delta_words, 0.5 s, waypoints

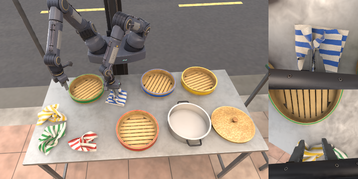R -476 865 782, 0 100 0, 74 0 -68, 40. L -152 997 824, 22 97 -6, -94 23 25, 4. Base. Camera 1796, -2 76 65, 100 2 0

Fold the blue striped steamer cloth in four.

R right 0 L left 18 down 24 away 5 tipright 2 open 1 B500500500
